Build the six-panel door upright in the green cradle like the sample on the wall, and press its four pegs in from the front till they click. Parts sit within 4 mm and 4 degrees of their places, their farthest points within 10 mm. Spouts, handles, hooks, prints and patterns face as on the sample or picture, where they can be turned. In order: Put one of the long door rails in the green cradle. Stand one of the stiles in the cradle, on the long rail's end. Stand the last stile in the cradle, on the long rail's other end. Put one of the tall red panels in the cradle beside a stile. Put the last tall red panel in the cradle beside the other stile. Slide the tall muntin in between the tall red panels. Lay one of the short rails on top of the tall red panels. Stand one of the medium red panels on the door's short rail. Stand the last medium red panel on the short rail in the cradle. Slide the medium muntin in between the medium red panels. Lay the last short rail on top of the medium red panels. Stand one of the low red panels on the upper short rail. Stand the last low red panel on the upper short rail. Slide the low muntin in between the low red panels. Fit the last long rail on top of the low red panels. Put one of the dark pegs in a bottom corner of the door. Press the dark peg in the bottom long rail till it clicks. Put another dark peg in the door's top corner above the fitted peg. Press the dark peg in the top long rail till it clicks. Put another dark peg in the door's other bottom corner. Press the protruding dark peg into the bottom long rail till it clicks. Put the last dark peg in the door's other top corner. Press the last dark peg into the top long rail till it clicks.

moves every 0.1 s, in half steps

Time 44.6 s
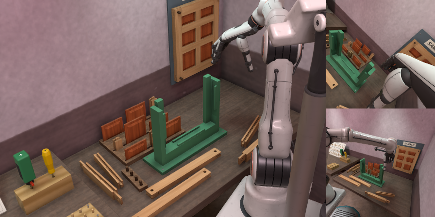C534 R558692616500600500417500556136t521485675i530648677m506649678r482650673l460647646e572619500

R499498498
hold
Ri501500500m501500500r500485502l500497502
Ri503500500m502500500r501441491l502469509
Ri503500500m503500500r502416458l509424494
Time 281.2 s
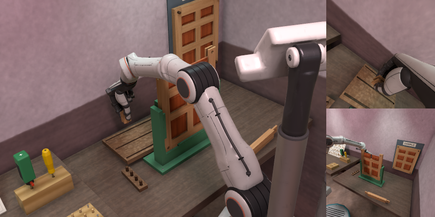C534 R445731593515599499438510578018t522548679i531588680m506586680r486557594l470556585e513637487

R555402509
R560404506500496500500
R563406508501496502500
R565408507501496504500
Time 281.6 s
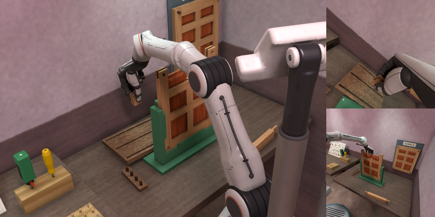C534 R458710595514599501436508576018t522548679i530588680m506586680r486557594l470556585e521630482

R567410506501498504500
R568410504503498503500
R568412504503498503500
R572412502501498504500
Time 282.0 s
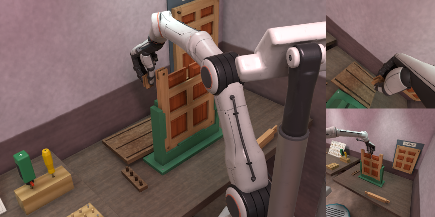C534 R473691596510599504434504575018t522548679i530588680m506586680r486557594l470556585e529625477

R574414501501498504500
R574418497503498503500
R578420495503498503500
R584426489501498504500
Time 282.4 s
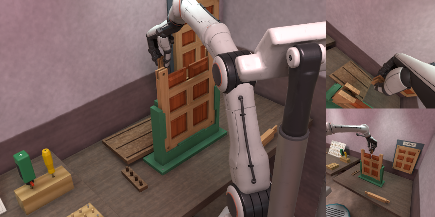C534 R489673596507600507433500574018t522548679i530588680m506586680r486557594l470556585e536622472

R587436485501498502500
R588448478500498500500
R584462474
R564478477497500499500
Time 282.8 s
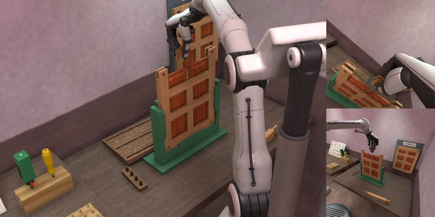C534 R507663592505600507432498573018t522548679i530588680m506586680r486557594l470556585e542619466

R541490484496500500500
R520498490
R509500494
hold
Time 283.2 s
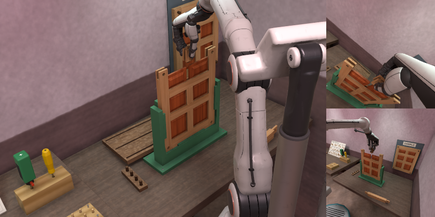C534 R512663590505600506432499573018t522548679i530588680m506586680r486557594l470556585e544618464

R499500498499500498500
hold
hold
R499504498499498498500
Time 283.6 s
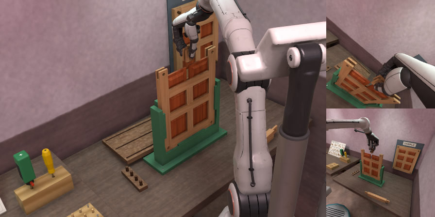C534 R511663590506600505432500573018t522548679i530588680m506586680r486557594l470556585e544618465

R497512497499496496500
R497516497497496497500
R497516497497498497500
R499518498
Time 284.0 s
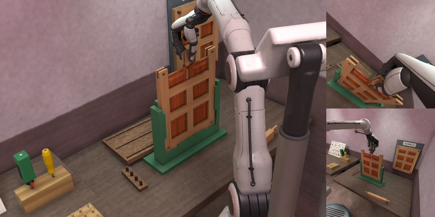C534 R511667590509600503430504571018t522548679i530588680m506586680r486557594l470556585e543619466

R499520498
R501518497
R501514497
R501506497
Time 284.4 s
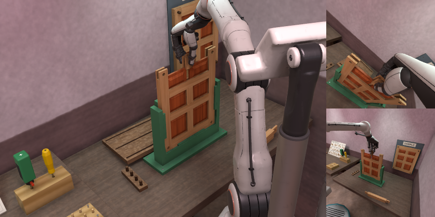C534 R511671590508600503430504571018t522548679i530588680m506586680r486557594l470556585e543619466

hold
R499498498
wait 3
R501514497
R501530497
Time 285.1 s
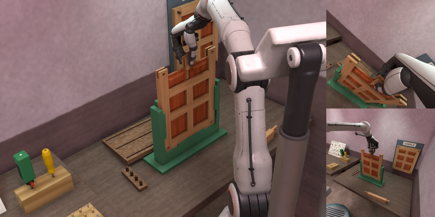C534 R511672590509600503430504571018t522548679i530588680m506586680r486557594l470556585e543619465

R501540497
R501542497
R501536497
R499524498
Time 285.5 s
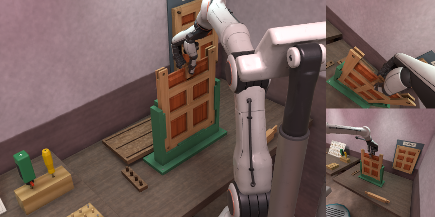C534 R511681590508600503430504571018t522548679i531588680m506586680r486557594l470556585e543618465

R501516497
R501514497
hold
R501506497500498500500
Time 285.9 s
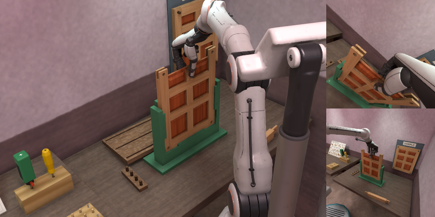C534 R511684590508600504430503571018t522548679i530588680m506586680r486557594l470556585e543618465

hold
hold
hold
Rt498502499i500495499m500498499
Rt499500500i500499500m500499500
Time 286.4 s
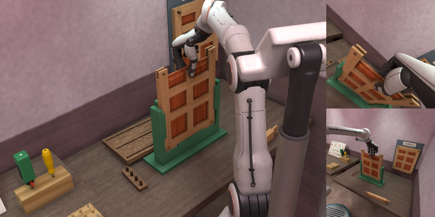C534 R511684590508600504429503571019t522547679i531588680m506586680r486557594l470556585e543618465

R501502497t500499500i500501500m500501500
Rt501500500i500502500m500501500
Rt501499500i499502500m500502500
Rt500498500i499503500m500502500
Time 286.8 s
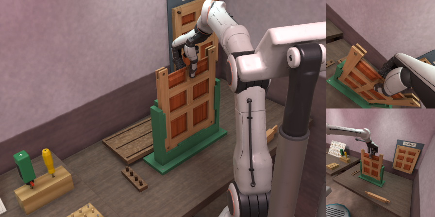C534 R511684590508600504429503571023t522545679i530591681m505589680r486557594l470556585e543618465

Rt500493499i501505499m501507499
Rt499490498i502507498m502511498
Rt499487498i503510498m502514498
Rm502509499
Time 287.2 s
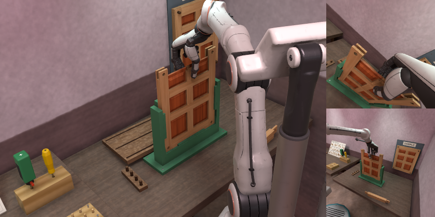C534 R511684590508600503429503571042t522536677i532598679m507600678r486557594l470556585e543618465

Rm502503500
Rt500499500i501501500m501499500
hold
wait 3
R499496498
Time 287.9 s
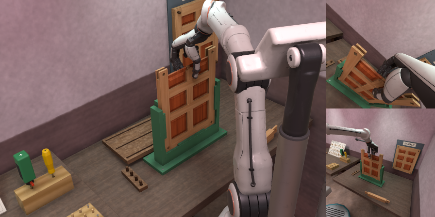C534 R511684590508600504429503571050t521531677i534602678m509602678r486557594l470556585e543618465

hold
hold
R501498497
R501488497
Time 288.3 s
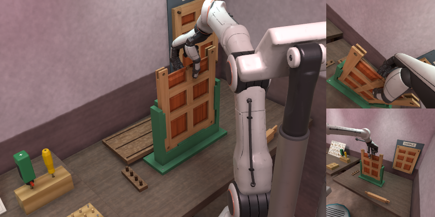C534 R511684590508600503429504571050t521531677i534602678m509602678r486557594l470556585e543618465

R501470497
R507448497503500503500
R519432495505500507500
R544434487508500510500
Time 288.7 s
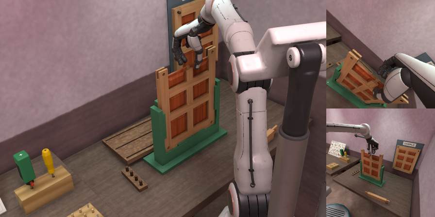C534 R514672589505600506429499571050t521531677i534602678m509602678r486557594l470556585e544618463

R573454478511502511500
R593484474509502512500
R598514477506502509500
R593544485
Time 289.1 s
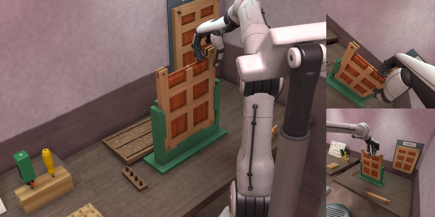C534 R533671585498599513431489571050t521531677i534602678m509602678r486557594l470556585e548615455

R582564489498500501500
R572574493496500500500
R566578498496500500500
R564584499495500498500
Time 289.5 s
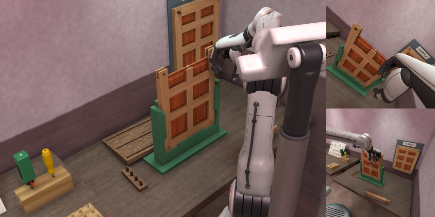C534 R549687584497599511430490571050t521531677i534602678m509602678r486557594l470556585e551616457

R562586499495500498500
R560586500497498497500
R556586502497498497500
R554588500495500498500
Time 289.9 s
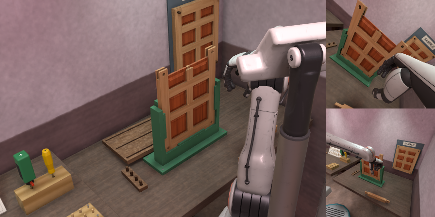C534 R562707584498600508430493571050t521531677i534602678m509602678r486557594l470556585e556619464

R554588500495500498500
R554590500
R552588501497500497500
R550592502497500497500
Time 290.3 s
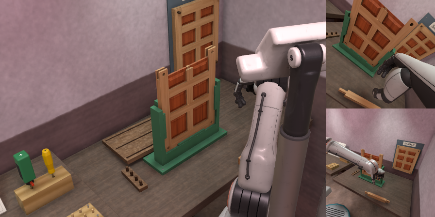C534 R574727585499600504429496571050t521531677i534602678m509602678r486557594l470556585e562623474

R546590501497498497500
R543592500
R541592501497498499500
R534590500497498499500
